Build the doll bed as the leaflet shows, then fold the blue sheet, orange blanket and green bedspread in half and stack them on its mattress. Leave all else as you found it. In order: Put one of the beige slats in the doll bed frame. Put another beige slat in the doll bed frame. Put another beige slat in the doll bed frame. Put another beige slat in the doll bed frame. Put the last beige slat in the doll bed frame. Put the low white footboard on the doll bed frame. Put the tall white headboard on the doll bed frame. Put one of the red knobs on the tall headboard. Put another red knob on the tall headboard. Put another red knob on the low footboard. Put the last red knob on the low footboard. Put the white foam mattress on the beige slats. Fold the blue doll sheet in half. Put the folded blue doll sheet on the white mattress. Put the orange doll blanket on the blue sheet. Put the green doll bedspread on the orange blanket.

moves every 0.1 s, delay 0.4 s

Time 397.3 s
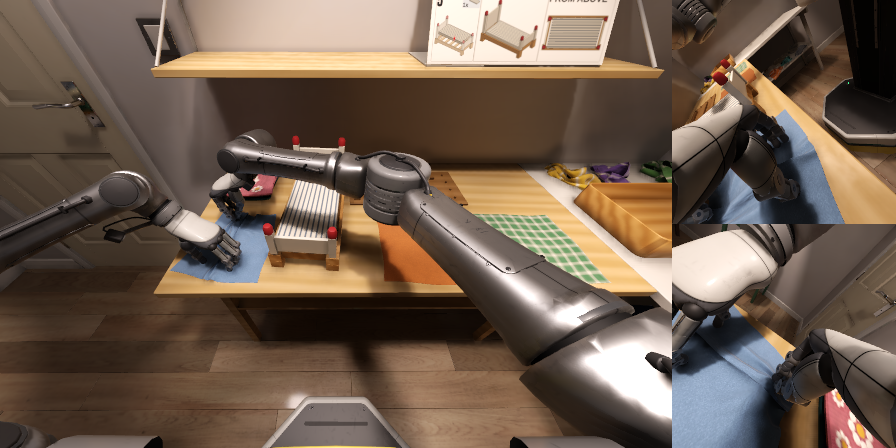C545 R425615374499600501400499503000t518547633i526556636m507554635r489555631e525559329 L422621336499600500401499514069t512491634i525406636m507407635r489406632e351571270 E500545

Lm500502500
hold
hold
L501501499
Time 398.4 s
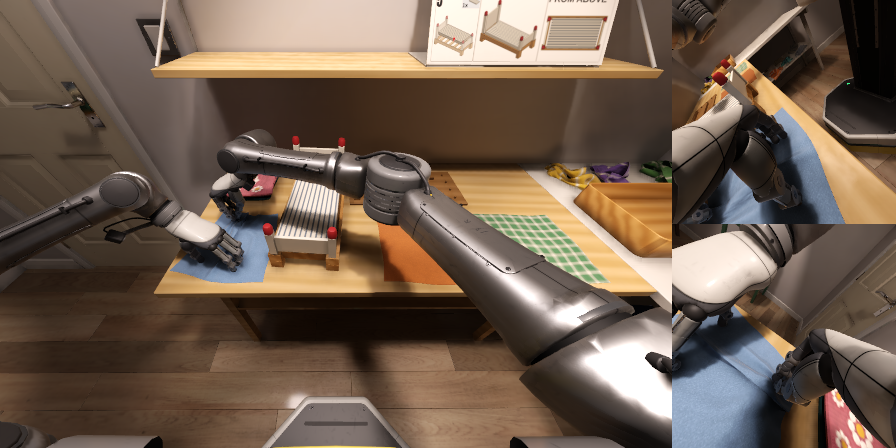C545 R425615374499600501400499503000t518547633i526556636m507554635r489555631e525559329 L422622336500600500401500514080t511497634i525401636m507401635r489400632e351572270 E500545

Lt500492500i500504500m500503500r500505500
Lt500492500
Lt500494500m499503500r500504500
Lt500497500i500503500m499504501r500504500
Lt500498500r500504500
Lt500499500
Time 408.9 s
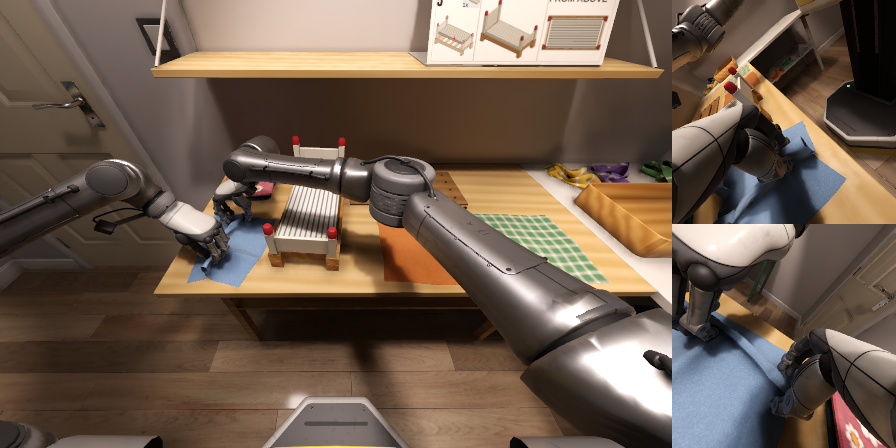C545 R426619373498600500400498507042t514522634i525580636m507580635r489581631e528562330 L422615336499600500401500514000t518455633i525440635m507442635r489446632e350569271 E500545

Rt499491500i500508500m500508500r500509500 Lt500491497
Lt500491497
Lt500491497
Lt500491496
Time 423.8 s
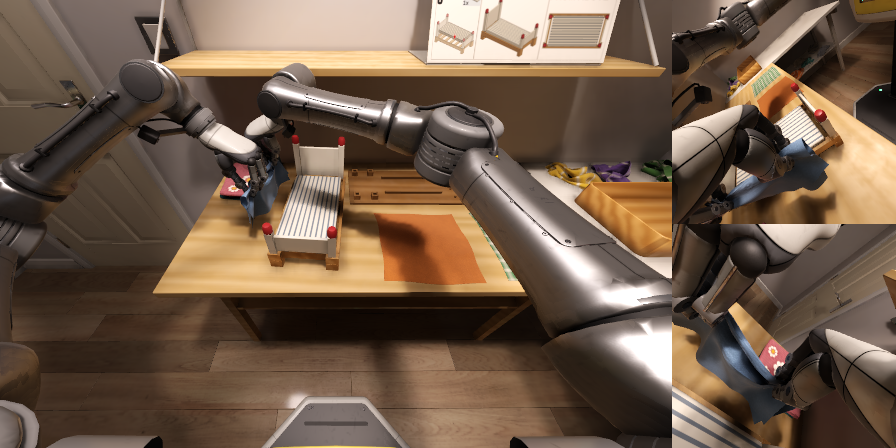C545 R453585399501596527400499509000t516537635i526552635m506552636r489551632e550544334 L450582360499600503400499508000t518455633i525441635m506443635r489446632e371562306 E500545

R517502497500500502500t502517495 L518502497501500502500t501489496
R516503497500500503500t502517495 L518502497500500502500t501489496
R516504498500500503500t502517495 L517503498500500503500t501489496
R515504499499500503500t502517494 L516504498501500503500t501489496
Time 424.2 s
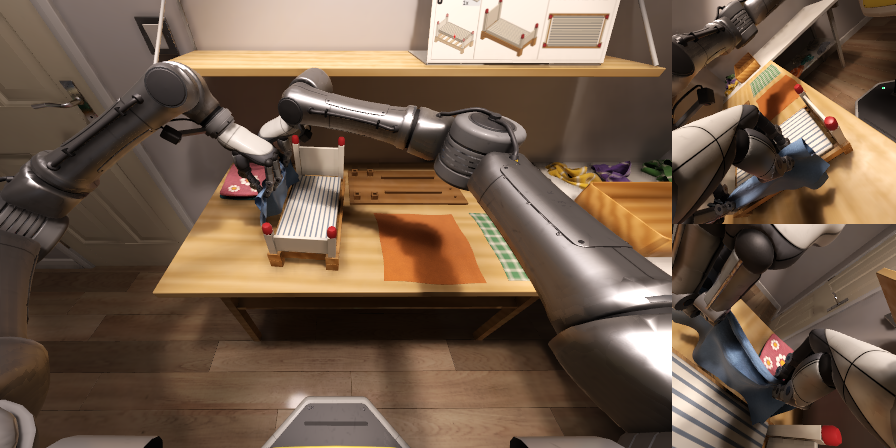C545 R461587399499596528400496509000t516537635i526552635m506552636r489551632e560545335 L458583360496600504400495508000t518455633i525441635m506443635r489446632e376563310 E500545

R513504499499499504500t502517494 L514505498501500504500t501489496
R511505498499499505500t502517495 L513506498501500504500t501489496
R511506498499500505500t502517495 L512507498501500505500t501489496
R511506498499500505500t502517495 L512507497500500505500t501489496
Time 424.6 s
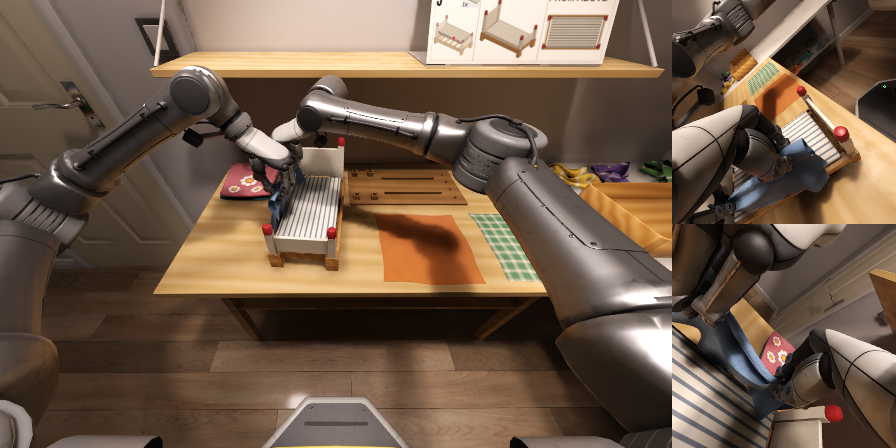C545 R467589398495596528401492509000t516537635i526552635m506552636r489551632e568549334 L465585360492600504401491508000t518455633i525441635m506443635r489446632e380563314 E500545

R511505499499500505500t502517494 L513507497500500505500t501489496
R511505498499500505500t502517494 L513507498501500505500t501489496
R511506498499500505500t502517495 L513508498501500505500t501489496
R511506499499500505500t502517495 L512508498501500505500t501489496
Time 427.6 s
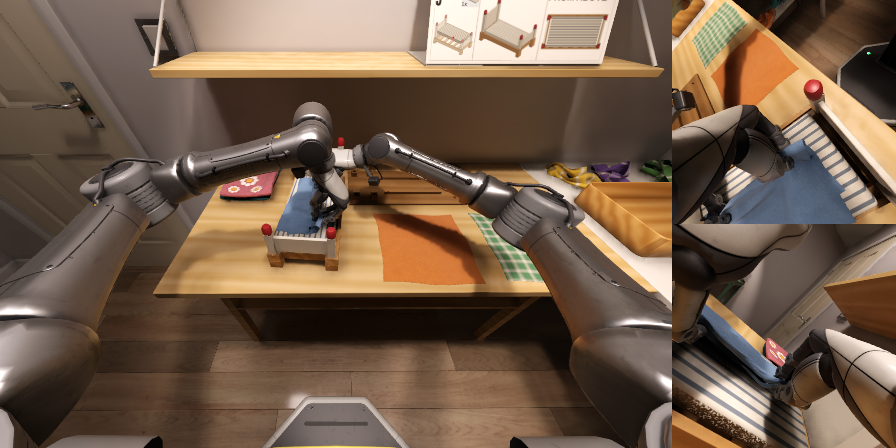C545 R486603397455587521412453508000t516538635i526552635m507552636r489551632e592575324 L487604358453588507412453507000t518455633i525441635m506443635r489446632e409563330 E500545

Rt502517494 L501499499t501489496
R500500498500500501500t502517495 L502499498500500501500t501489496
Rt502517495 L503499498t501489496
R501499498t502517495 L504499498500500501500t501489496
R501499498500500501500t502517494 L505499498t501489496
R501499497t502517494 L505499498500500501500t501489496
R501499497500500501500t502515495i497492497m500495497 L505499498t501489496
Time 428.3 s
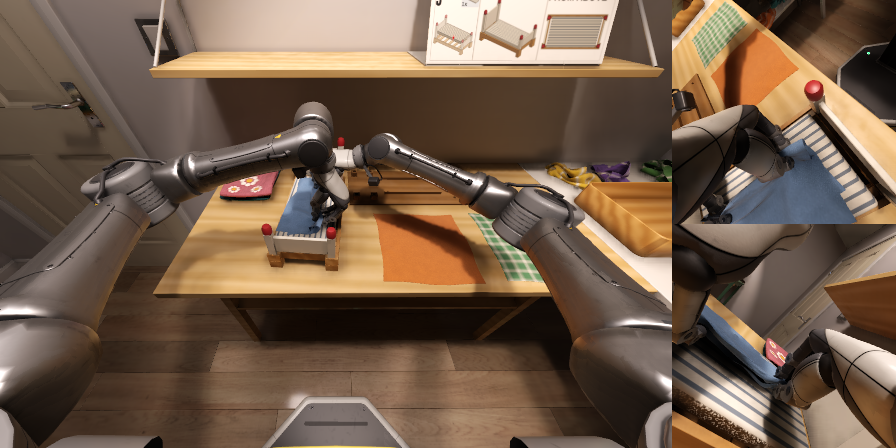C545 R486603396454586521413452508000t516538635i526552635m507552636r489551632e593575324 L488603358452588507413452507000t518455633i525441635m506443635r489446632e410563330 E500545

Rt502515495 L504499498501500501500t501489496
R500499498500500501500t501510497i498494498m500497498 L504499499t501489496
Rt501509497i498495498 L503499498500500501500t501489496
R500500498t501509497 L502499498t501489496
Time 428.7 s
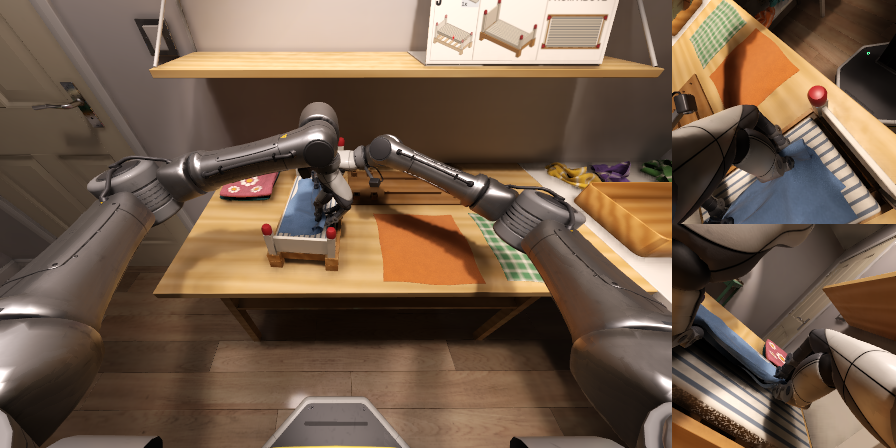C545 R486603396453586521413451508000t516538635i526552635m507552636r489551632e593576324 L490603357451587507413451507000t518455633i525441635m506443635r489446632e412563331 E500545

Rt501510497 Lt501489496
Rt501510497 L501499499t501489496
Rt501511497 Lt501489496
R500499499t501511497 Lt501489496
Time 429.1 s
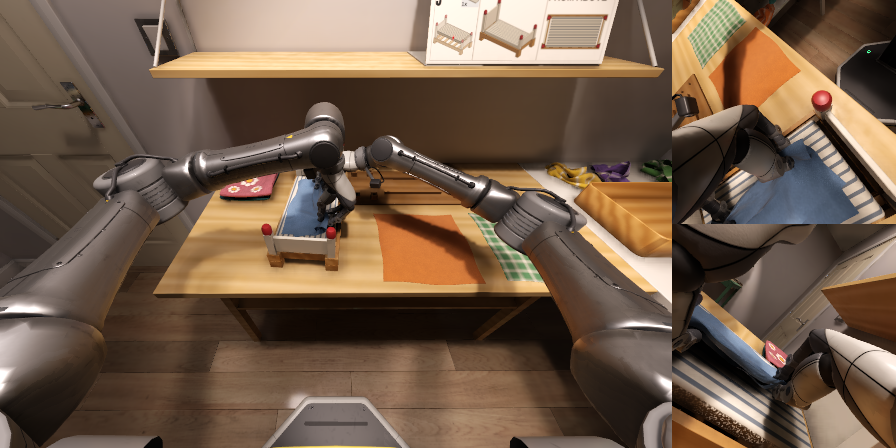C545 R486603395452585521414450508000t516537635i525551635m507552636r489551632e594577323 L491603357450586507414449507000t518455633i525441635m506443635r489446632e414562332 E500545

Rt501511497 Lt501489496
Rt501509497i500499499m499500499r500503500 Lt500492497i499505498m501501499r499498500
R500498499t500501499i501512503m500510500r500512501 Lt499503499i500497499m501493500r499491500
Rt499494500i501519502m500515500r500516500 L500498499t497514501i500488500m501486501r500482501
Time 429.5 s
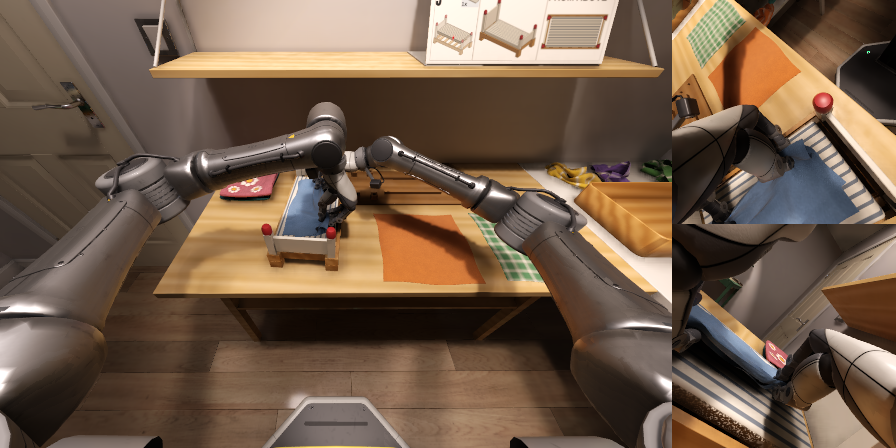C545 R486603395452585521414450508000t516536635i525551635m507552636r489551632e594577323 L492603357450586507414449507000t518455633i525441635m506443635r489446632e414562332 E500545

R500497498t499491500i501521502m500520501r500518500 L500498499500500499500t497518501i500486500m500485500r500486500
R500497498501500499500i500517500m500514500r500512499 L500498499m500489501r500491499
R500497499t499494500i500508499r500508499 L500497499500500499500m500495500r500494499
R500497499500500499500t499495500i499503499
R500497498 L500498499500500499500
R500496498500500499500t500499500i500500499 L501498499
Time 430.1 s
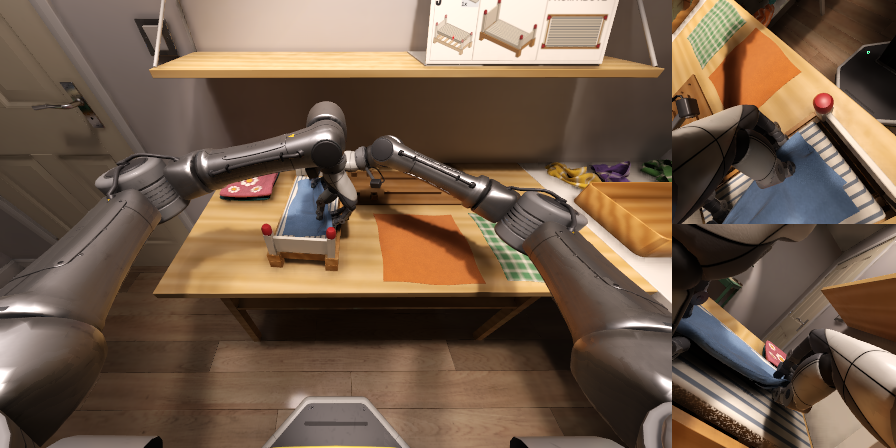C545 R486603395453586521414450508021t515531634i525569637m507569636r489569632e594576323 L492603357451587507414450507023t515468634i525429635m507429635r489430632e414562332 E500545

R501496499t500502500 L501497499500500499500
R503497499500500498500t500501500m500501500 L502497498500500498500
R505498498499500496500 L503498498500500497500i500499500m500499500r500499500
R508497498499500495500t500499500i500502500m500502500r500501500 L505498499500500495500t500501500i500498500
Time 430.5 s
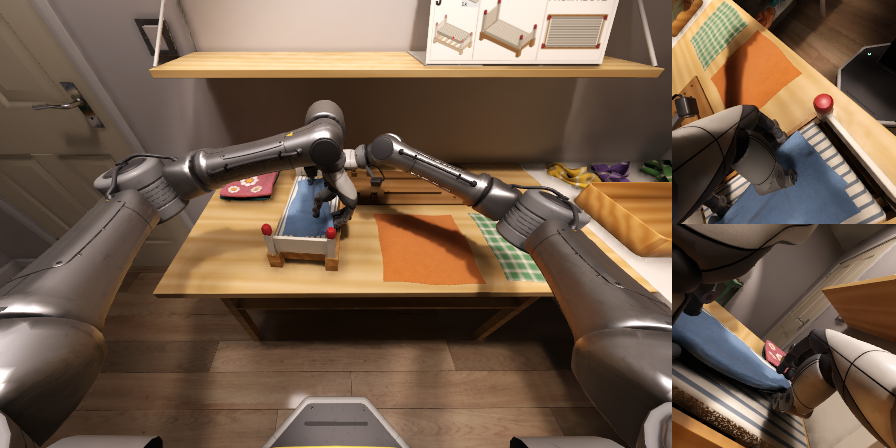C545 R487602395454586521413451508032t515526634i525574636m507574635r489574631e594575324 L492602357452587507413451507030t515473634i525426635m507426635r489426631e414562332 E500545

R512498498499500494500i500501500m499500500 L507498499500500493500i500499500
R515498498500499493500t500498500i500502500m500502500r500502500 L508499498500500493500t500502500i500498500m500498500r500498500
R515498498500499493500t500499500i499500500m499500500r500501500 L509499498500500493500i500499500m500499500r500499500
R514499498499500493500t500498500i500502500m500502500r500502500 L509499498499500493500t500502500i500498500m500498500r500498500
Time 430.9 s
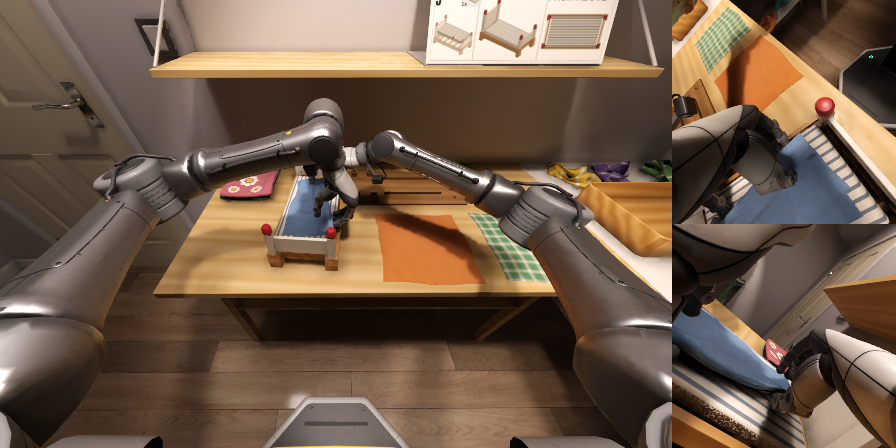C545 R488601395458588520411455508031t515527634i525574635m507574635r489574631e595572324 L494602357455589507411455507031t515473634i525426635m507426635r489425631e413563331 E500545

R514499498499500492500t500500499i500501500m500500499r500500501e503486501 L509499499499500493500i500499500r500499500
R514498498499500492500t500498500i500503500m500503500r500502500 L509499499500500492500t500502500i500498500m500498500r500498500
R515497498499500493500t500499500i500501500m500501500r500501500 L508499498500500492500i500499500r500499500
R514496497499500493500t499497500i500503500m500503500r500503500 L508496498499500493500t500503500i500498500m500497500r500498500
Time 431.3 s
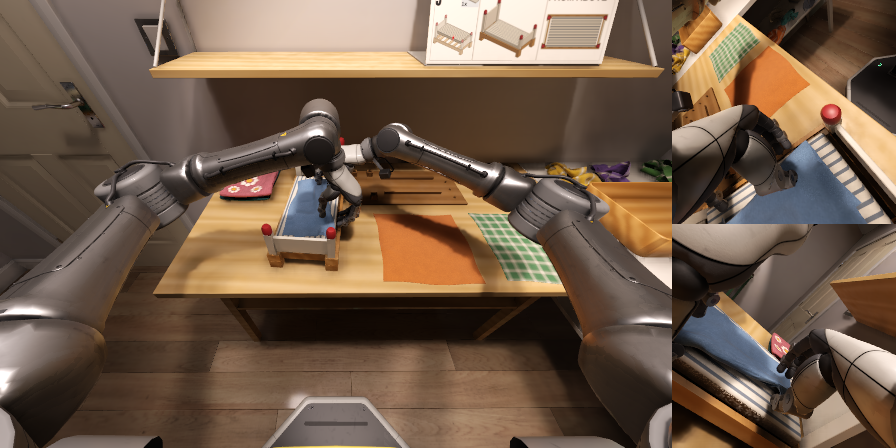C545 R495601395466592519407464508034t514526634i525575635m506576635r488576631e598568324 L498602356465593507407464507034t514474634i525424635m507424635r489423631e412566331 E500545

R514493498500500493500t500499500i500501500m500501500r500501500 L509493498499500494500t500501500i500499500m500499500r500499500
R514490498501500494500t499496500i500503500m500503500r500504500 L510490497500500494500t499503500i500497500m500497500r500497500
R514486497501500494500t500499500i500501500m500501500r500501500 L510486497500500494500t500501500i500499500m499500500r500499500
R514483497501500494500t499496500i500504500m500504500r500504500 L509483498500500494500t499504500i500496500m500496500r500496500
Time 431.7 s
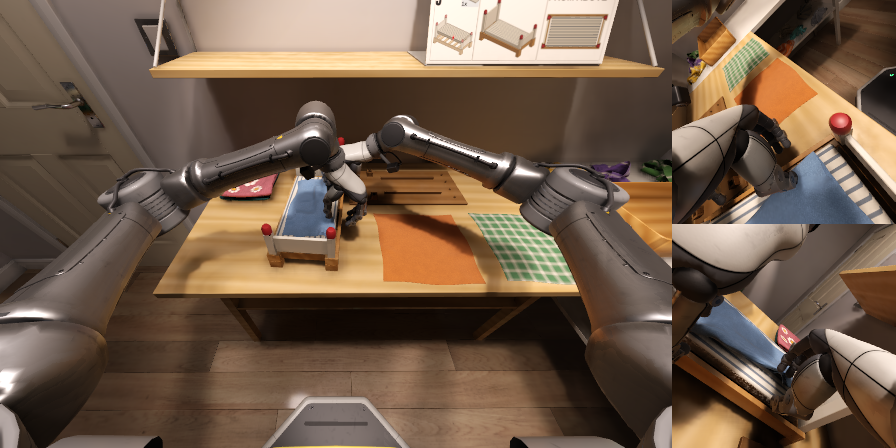C545 R502601394477596518404475508037t514524634i525578635m506578635r488578631e600562323 L502601356476597506403475508038t514476634i525422635m507422635r488422631e412569330 E500545

R513484497502500494500t500499500i500501500m500501500r501500500 L509483498500500495500t500501500i500499500m500499500r500499500
R511486498502501495500t499497500i500503500m500503500r500503500 L509485498500500496500t499503500i500497500m500497500r500497500
R509488499501501496500m500502500 L507488498500500496500m500498500
R505492498 L504492498
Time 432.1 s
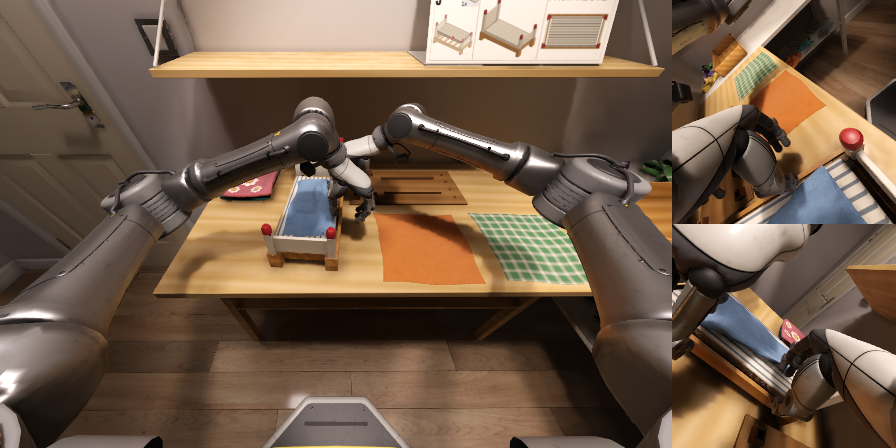C545 R509596393486597519402484508042t514522634i525580635m506580635r488581631e603556322 L507597355484599505402484508042t514478634i525420635m506420635r488419631e413569330 E500545

Rt500499500
R500499499
hold
hold
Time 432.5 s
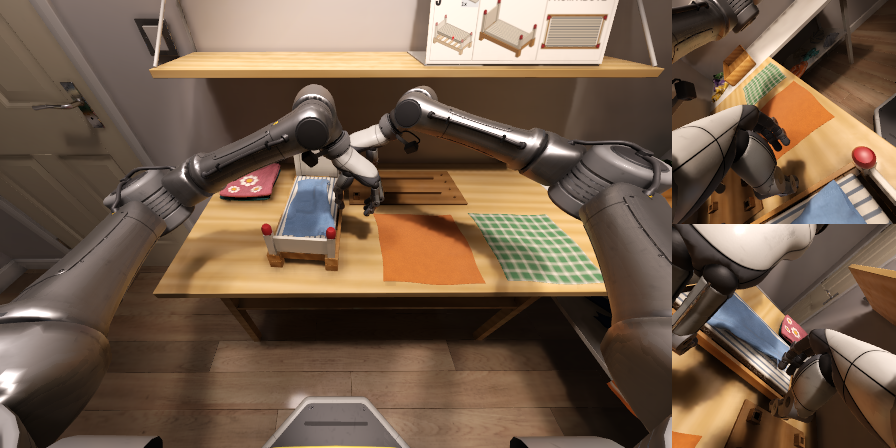C545 R514591393493597521401491509048t513519634i525583635m506583635r489583631e605552322 L511591355491599505401490508048t513481634i525417635m507417636r488416631e414568331 E500545

hold
hold
L499499499
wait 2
L498499499
L494500499499500500500
L488500500499500501500
L479500501499500502500
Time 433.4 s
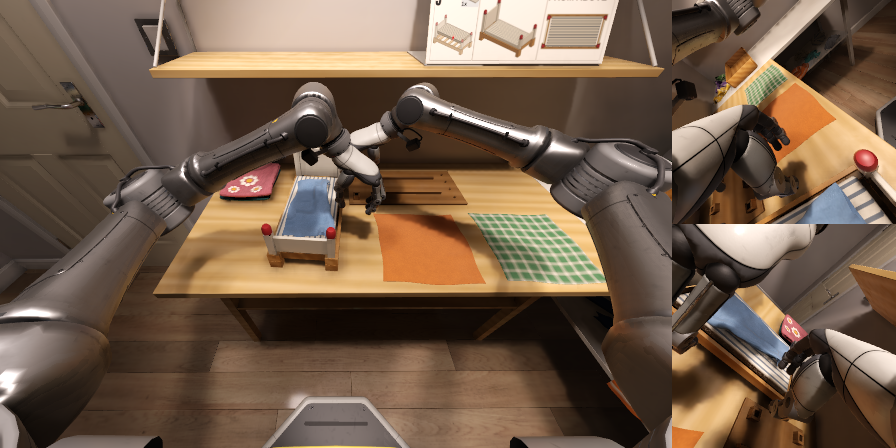C545 R514591393493598521401491509049t513518634i525583635m506584635r488584631e605552322 L511591355491599505401490508049t513482634i525417635m507416636r488416631e414568331 E500545

L473500500499500503500
L470500500499500503500
L468500501499500503500
L467501502499499503500e479494492
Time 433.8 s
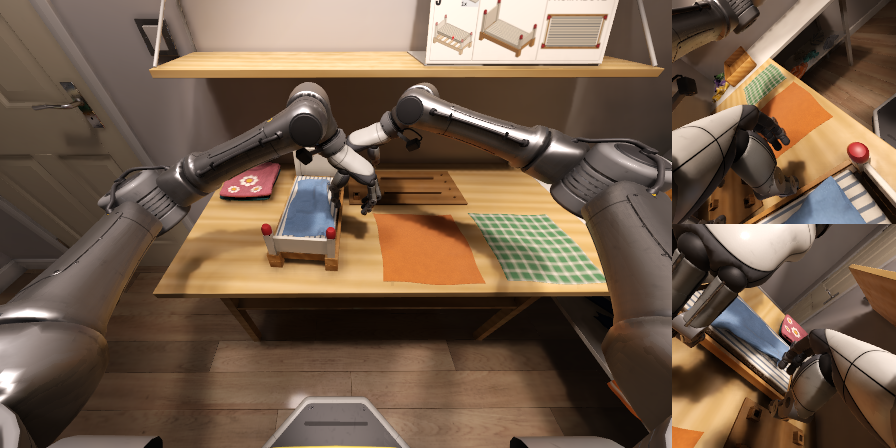C545 R514591393493598521401491509049t513518634i525583635m506584635r488584631e605552322 L506591355489599503401489508049t513482634i525417635m507416636r488416631e410568330 E500545

L467502501499499504500
L467504501499500505500
L467507501500500505500
L470509501500500505500
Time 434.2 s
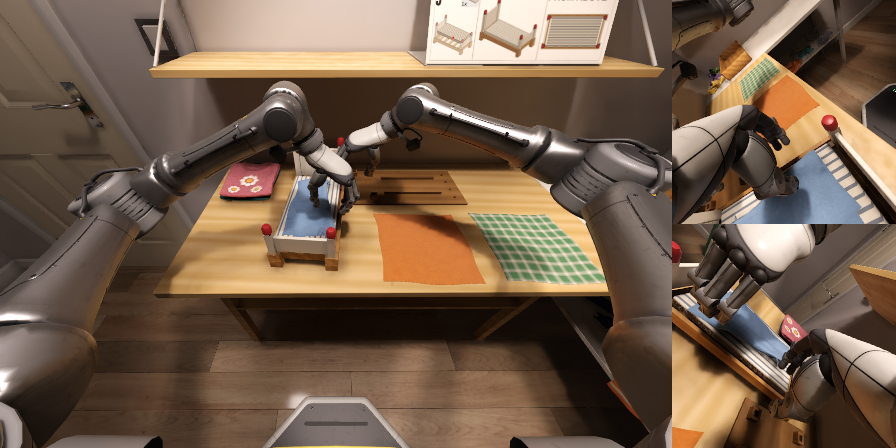C545 R514591393493598521401491509049t513518634i525583635m506584635r488584631e605552322 L492591356485599502401485508049t513482634i525417635m507416636r488416631e400567326 E500545

L473509501500500505500
L480509501
L487508500500500502500
L493507500
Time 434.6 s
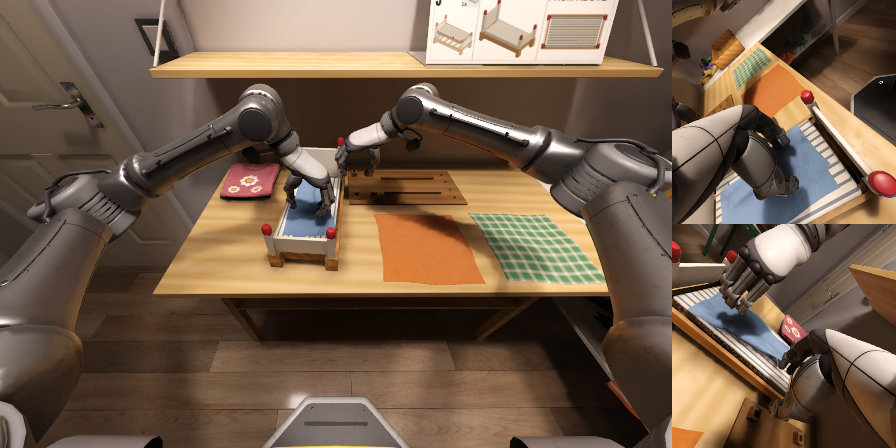C545 R514591393493598521401491509049t513518634i525583635m506584635r488584631e605552322 L477595357478598502403478508049t513482634i525417635m507416636r488416631e391566322 E500545

L496507499
L498507499
L498507499
L498505499
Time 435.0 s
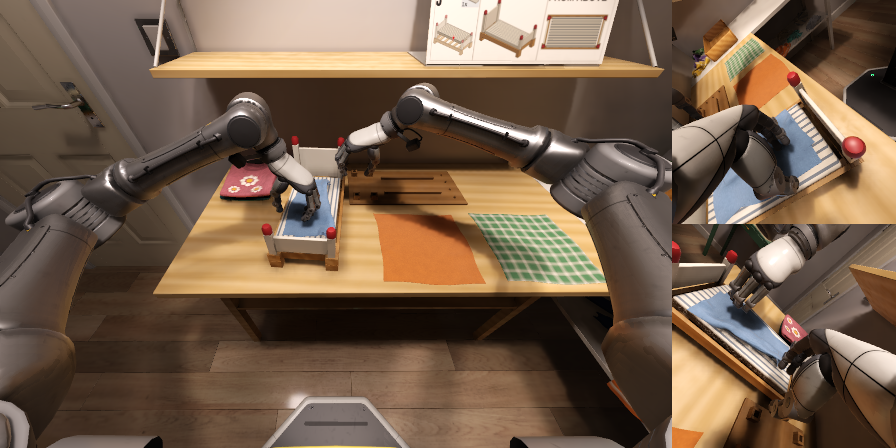C545 R514591393493598521401491509049t513518634i525583635m506584635r488584631e605552322 L471599358475597502404475508049t513482634i525417635m507416636r488416631e388567319 E500545

L499502499
L500501499
L500500499
hold
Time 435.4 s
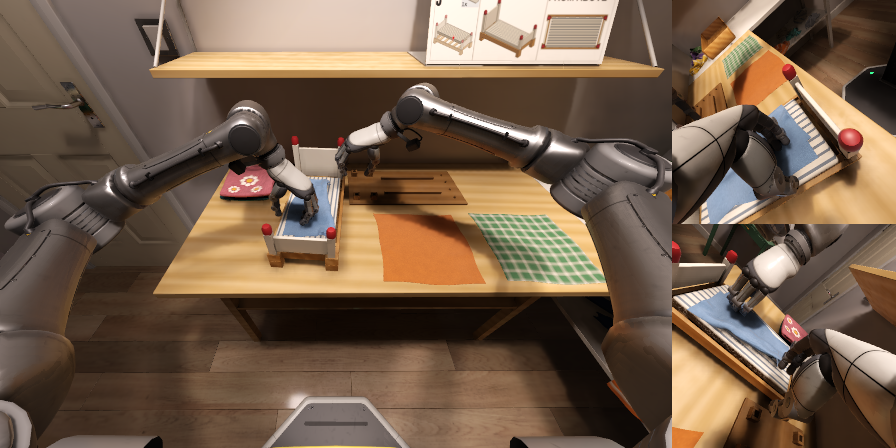C545 R514591393493598521401491509049t513518634i525583635m506584635r488584631e605552322 L470602358475597501404475508049t513482634i525417635m507416636r488416631e387569318 E500545

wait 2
L500501499
L500502499
hold
L500500499
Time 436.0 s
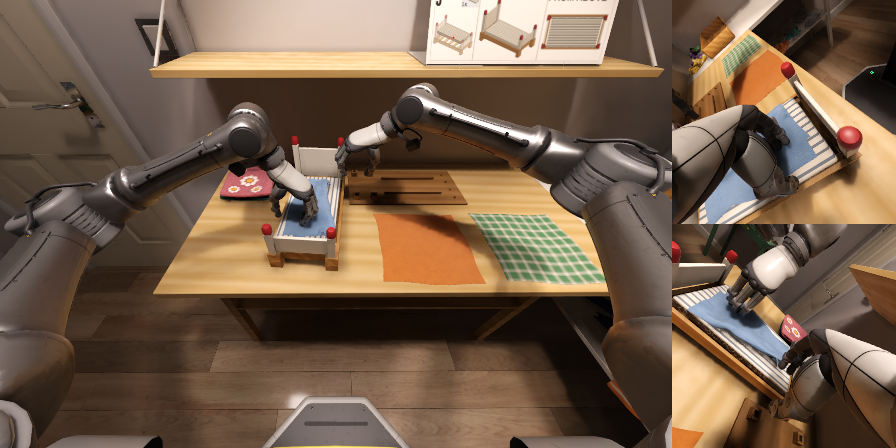C545 R514591393493598521401491509049t513518634i525583635m506584635r488584631e605552322 L470602358475597502404475508049t513482634i525417635m507416636r488416631e387569318 E500545

L500501499
hold
L500502499
hold
Li500498500
L499501499
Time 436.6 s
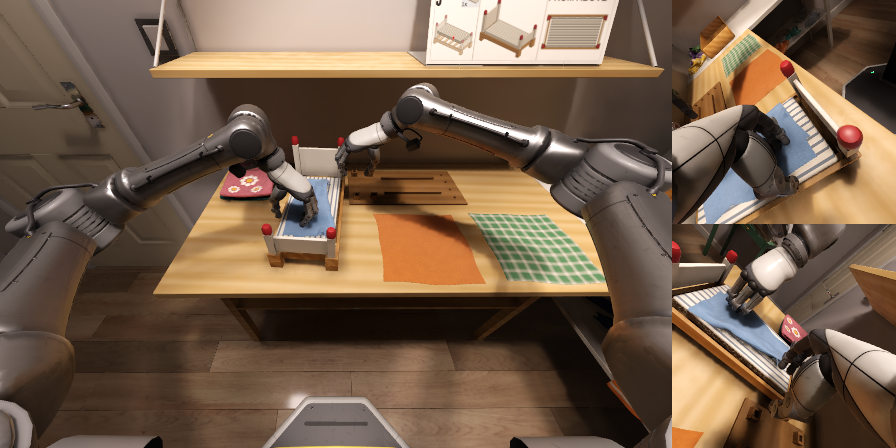C545 R514591393493598521401491509049t513518634i525583635m506584635r488584631e605552322 L470603358475597502403475508048t513482634i525417635m507417635r488416631e387569318 E500545

L497501500i499498501
L495501500m500499500
L494501500
L494502500
L494502500i500501500
L494501500
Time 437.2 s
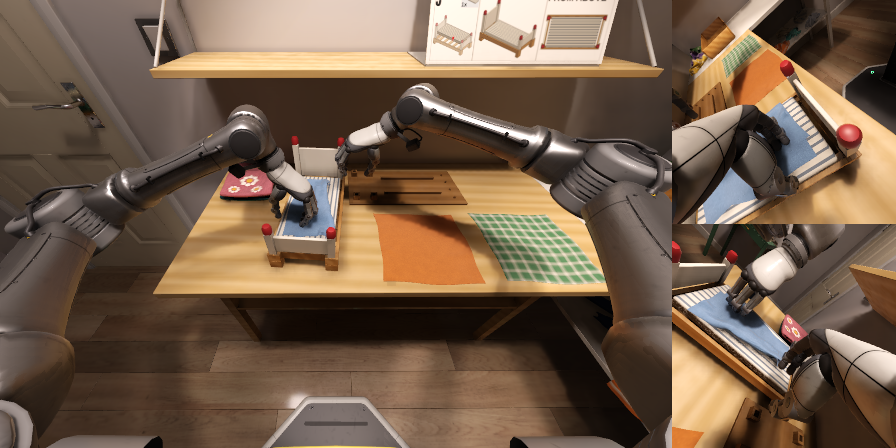C545 R514591393493598521401491509049t513518634i525583635m506584635r488584631e605552322 L469603358475597502403475508050t513482634i525415636m507416635r488416631e386569318 E500545

L494501500i500502500
L494501500
L494501500i500502500
L495501500i500502500
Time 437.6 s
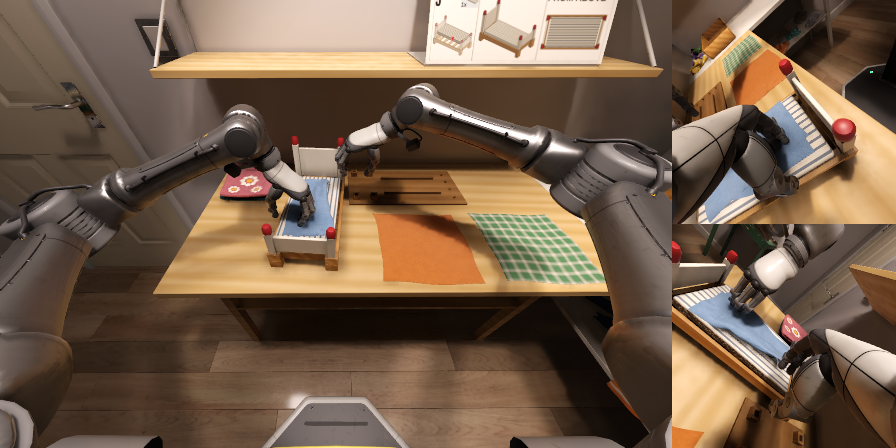C545 R514591393493598521401491509049t513518634i525583635m506584635r488584631e605552322 L467603358476597502403475508050t513482634i525415636m507416635r488416631e385569317 E500545

L495501500i500502500
L494500500i500502500
L494501500
L496501500
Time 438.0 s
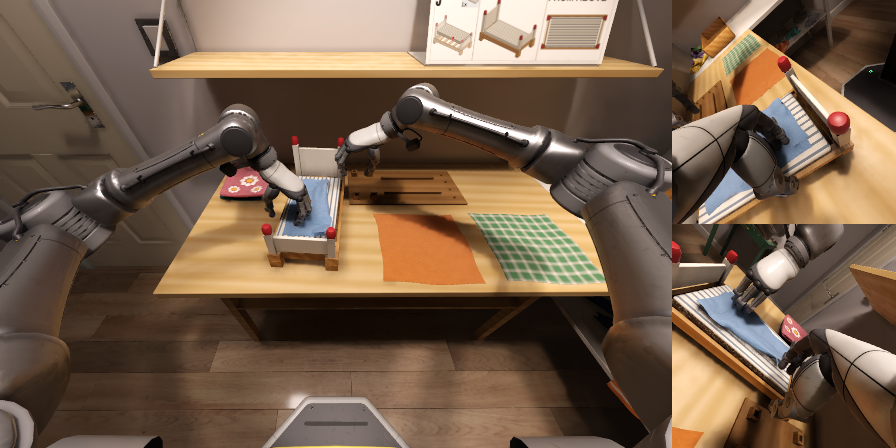C545 R514591393493598521401491509049t513518634i525583635m506584635r488584631e605552322 L465603359475597502403475508050t513482634i525416636m507416635r488416631e383569316 E500545

hold
hold
R504500497t500499500i500501500m500501500r500501500 L499499500t500499500m500501500r500501500
R510501495499499499500t500498500i500502500m500502500r500502500 L500497500500500500500t500496500i500503500r500504500
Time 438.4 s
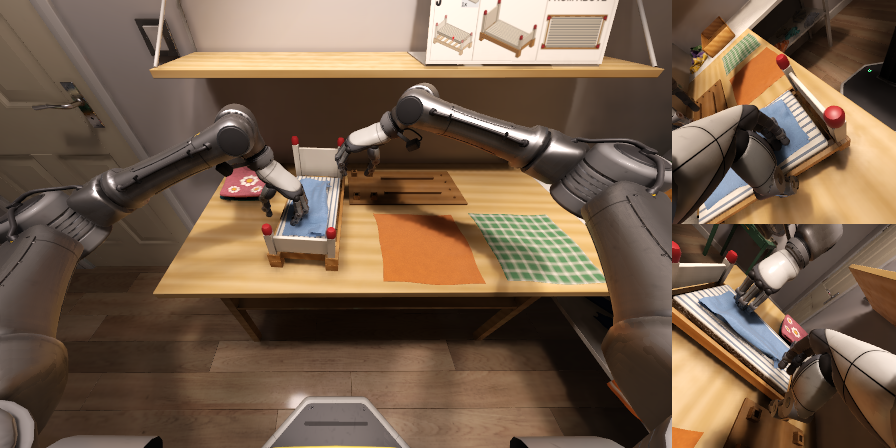C545 R514591393493598521401491509049t513518634i525583635m506584635r488584631e605552322 L463603359475597502403475508049t513482634i525417636m507416635r488416631e382569315 E500545

R516502493498499499500 L501494501500500499500t500499500i500502500r500501500
R520502492497499499500e510497494 L502491503501500498500t501497500i500504500m500504500r500503500
R524503490496499498500t500498500i500501500m500501500r500502500 L503491507501500497500t500497500m500505500r500503500
R525503489496499498500i500501500m500501500 L504492511500500496500i500504500m500505500r500505500
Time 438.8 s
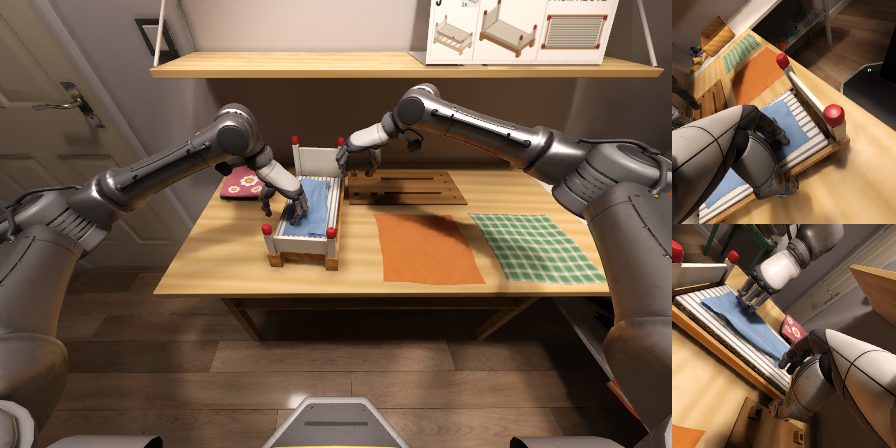C545 R516591392493598520401491508051t513518634i525584635m506584635r488585631e607552321 L463603359475597501403475508047t513481634i525418636m507417635r488417631e383569315 E500545

R525504490496499499500t500498500i500502500m500502500r500502500 L506495518500500495500t501497500i500504500m500505500r500504500
R525504490496498498500 L507498524501500494500t500497500i500505500m500505500r500504500
R525504490496498498500t500498500i500502500m500502500r500502500 L508499528501500493500t500497500i500505500m500505500r500504500
R523504490496499499500 L508499529502500493500t500497500i500505500m500505500r500505500
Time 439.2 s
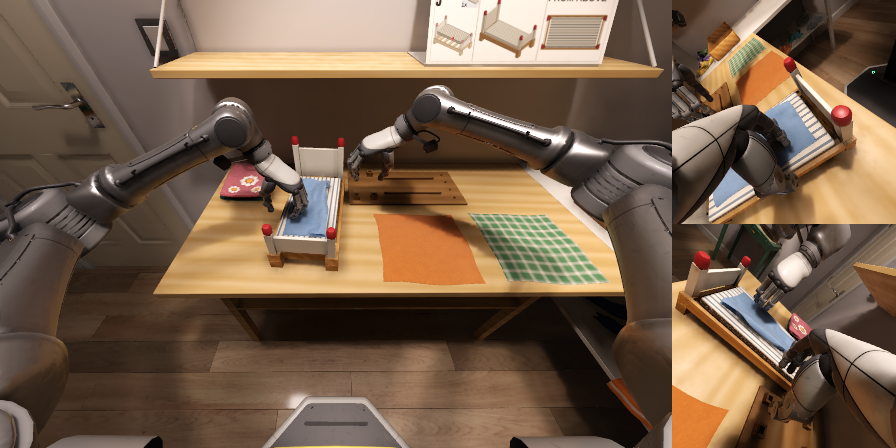C545 R526593388495599515400494507054t513516634i525586635m506586635r488587631e613551317 L464600363480598502402480508040t514477634i525422636m507421635r488421631e384568316 E500545

R521504491497500499500t500498500i500502500m500502500r500502500 L508499528502500493500t501497500i500504500m500504500r500504500
R519505491498500499500 L508500527501500493500t501496500i500504500m500504500r500505500
R518505492498499499500 L507501525501500494500m500503500r500503500
R517505493498499499500t500499500i500501500 L506501523501500495500t501496500i500503500m500504500r500504500
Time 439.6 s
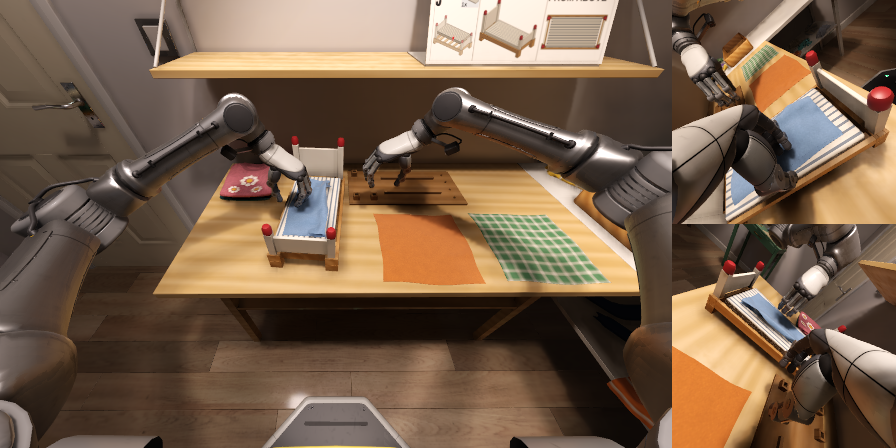C545 R537595384496599510400496505058t513514634i525588635m506588635r488589631e618552312 L468599375490599502401489508030t514474634i525428636m507427635r488427631e389570320 E500545

R516505493498500499500e507499494 L505501521501500495500t501496500r500502500
R516506492498500500500t500499500m500501500r500501500 L505502520501500495500i500503500m500503500r500503500
R516505492498500500500 L505502519501500495500t501496501
R516505492498499499500t500499500i500501500 L505503517500500496500i500502500
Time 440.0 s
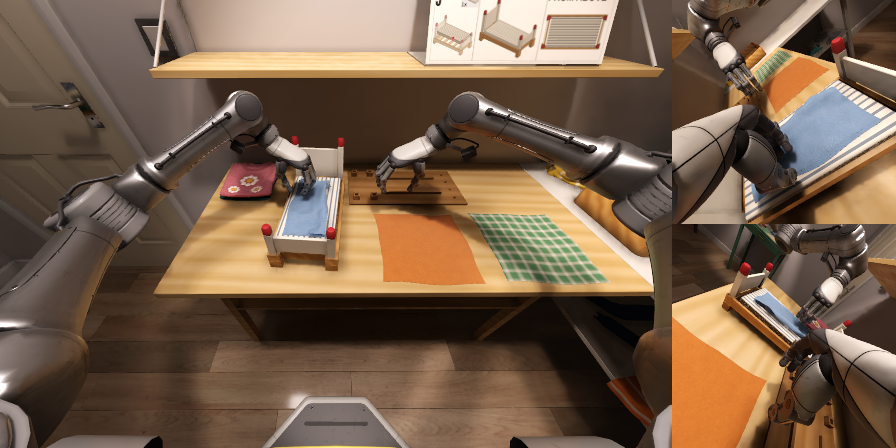C545 R545598380498600507400497504060t512513634i525589635m506589635r488590631e623552308 L472600387499600503400499508022t515470634i525432636m507432635r489431631e396571323 E500545

R516505492498499499500 L504504512500500497500t500499500r500501500
R516505493498500500500r500501500 L502505507t500495499i500503499m500502500
R515505493498500500500 L500505503501500499500t500498500i500501500m500501500
R513504493498500499500 L499505500
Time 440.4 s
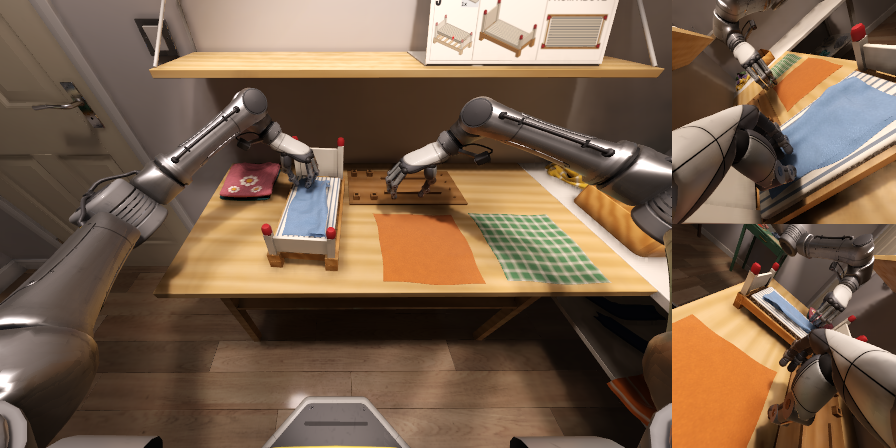C545 R552600377498600504400498504062t512512634i525590635m506590635r488590631e627552304 L474601396506600502401506508015t516466635i525435636m507435635r489434631e403571327 E500545

R510503494 L499505499i500499500
R507502496 L499504499
hold
hold
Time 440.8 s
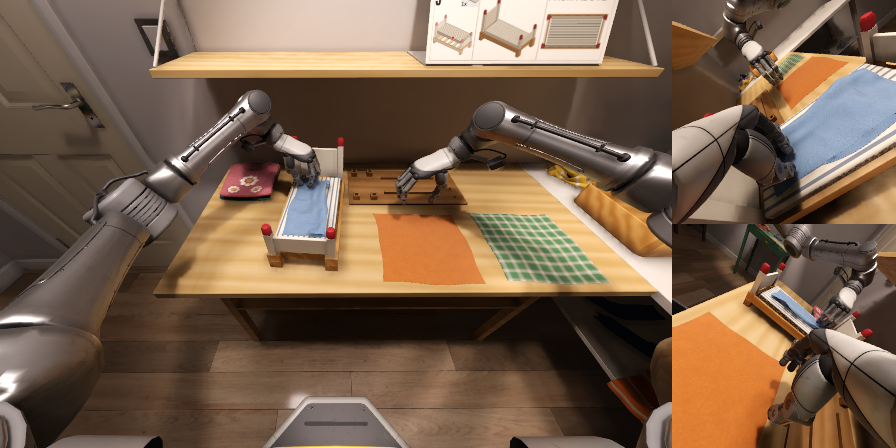C545 R559603374498600501400498504062t512512634i525590635m506590635r488591631e630553301 L475604398508600503401508508011t516463634i525436636m507436635r489435631e405572327 E500545

hold
hold
hold
L500501499500500503500t500501499
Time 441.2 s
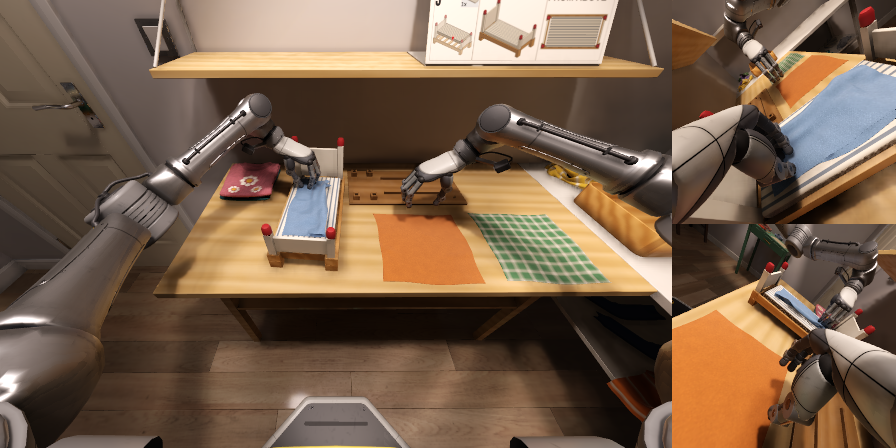C545 R561604373499600501400499504062t512512634i525590635m506590635r488591631e631553300 L475605398508600503401508508011t516463635i525436635m507436635r489435631e405573327 E500545

L501501499500500506500
R500499499
hold
L499500499r500501500
Lt500498500i500501500m500501500r500503500
L500500499t500499500i501500500m500500499r500501500
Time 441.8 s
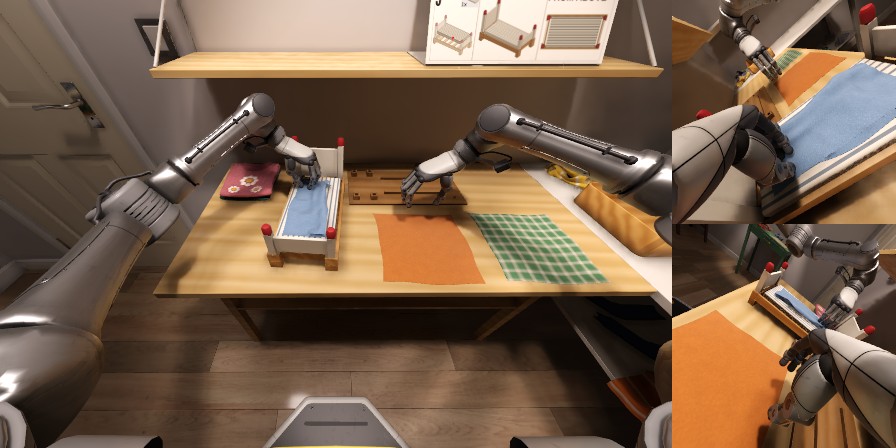C545 R561604374499600501400499504062t512512634i525590635m506590635r488591631e631553300 L475605398503600503400503508011t516463634i525436635m507436635r489435631e407571328 E500545

L502500498t500501500i500498500m500498500r500498500
L502500498t499505500i500494500m500494500r500493500
L502501499t499503501i500496501m500497501r500496500
L503501499500500500500t499506501i500493501m500495501r500494500
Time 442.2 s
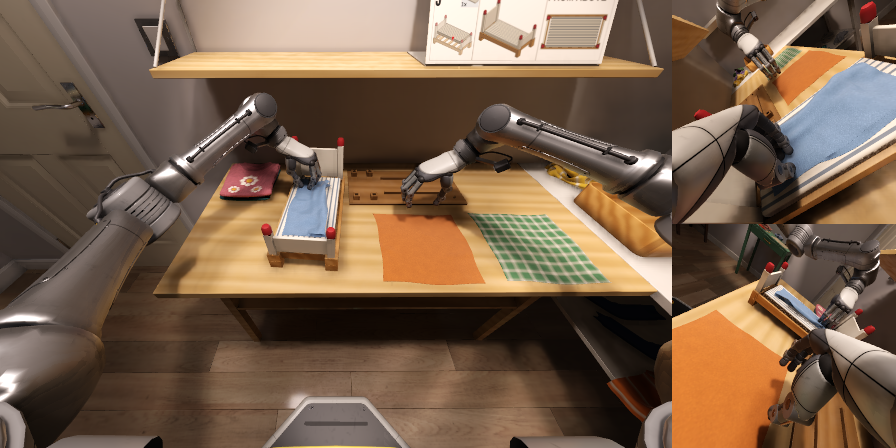C545 R561604374499600501400499504062t512512634i525590635m506590635r488591631e631553300 L475605398503600503400503508010t516463634i525436635m506436635r489437631e407571328 E500545

L503501499r500498500
L502501499t499509500i500490500m500494500r500495500
L502501499t499504500i500495500m500499499r501500500
L502501499t499507500i500493500m500497500r500497500
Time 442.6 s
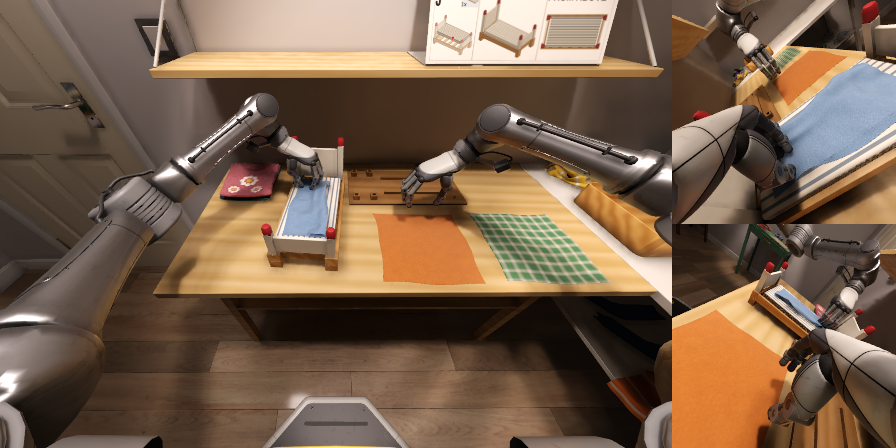C545 R561604374499600501400499504062t512512634i525590635m506590635r488591631e631553300 L476605398503600503400502508018t516467634i525433635m507432635r489431631e408571328 E500545

L502501499t499506500m500498500r500498500
L502501499t499509500i500492500m500494500r500494500
L502501499t499507500i501495500m500497500r500497500
L502501499t499509500i501492500m500494500r500494500
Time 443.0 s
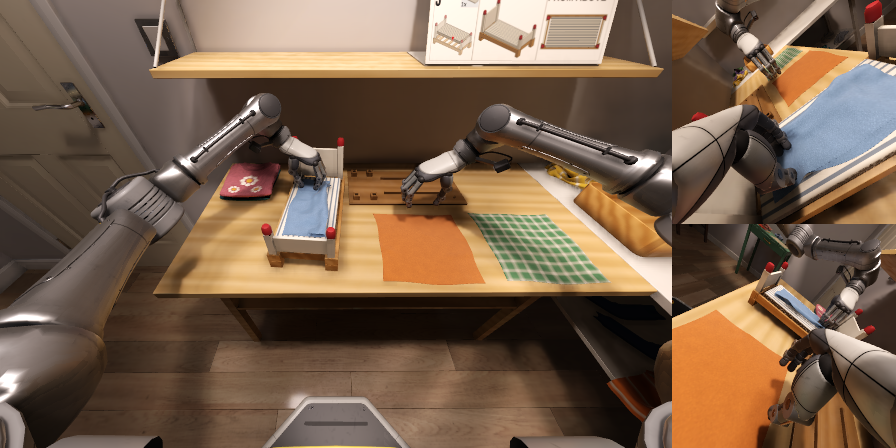C545 R561604374499600501400499504062t512512634i525590635m506590635r488591631e631553300 L478605398502600503400502508029t515472634i525425635m507428635r489428631e408571329 E500545

L502501499
L502501499t498511500i500489500m500493500r500494500
L503501499t499508500i500494500m500497500r500497500
L502501498t498510500i500494500m500494500r500495500
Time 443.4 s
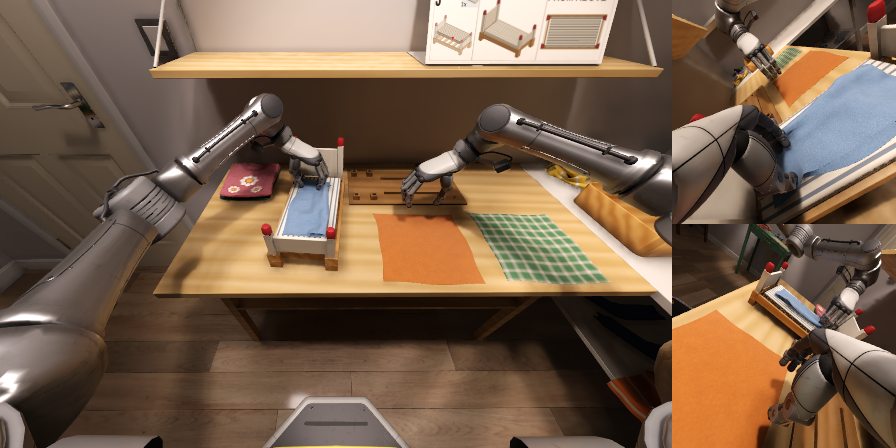C545 R561604374499600501400499504062t512512634i525590635m506590635r488591631e631553300 L479605398502600503400502508039t514478633i525422635m507423635r489423632e409572329 E500545

L502501498
L502501499t498510500i500490501m500490500r500494500
L503502499t499507501i500491501m500492501r500497500
L503502498t499508500i500490500m500491500r500495500
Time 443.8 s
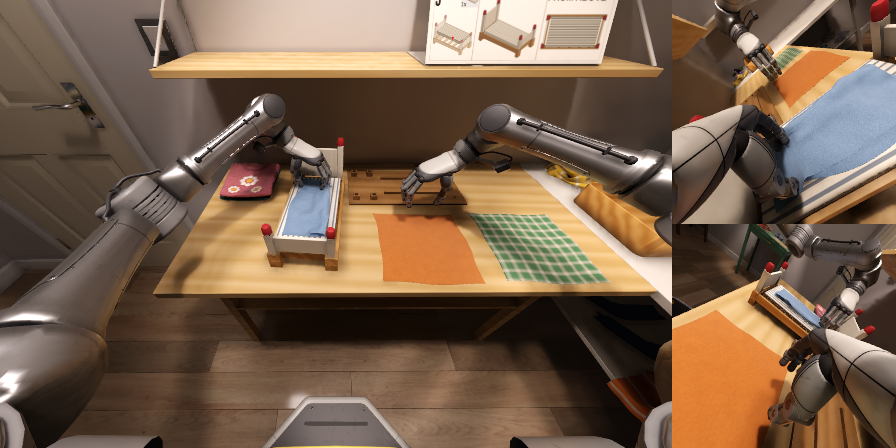C545 R561604374499600501400499504062t512512634i525590635m506590635r488591631e631553300 L480605398502600503400502508051t513485633i525416635m507418635r489417632e410572329 E500545

L503502498t499506500i500490500m500493500
L502502499t499508499i500488499m500489500r500493500
L502502499r500495500
L502502499t499508499i500491499m500489500r500494500
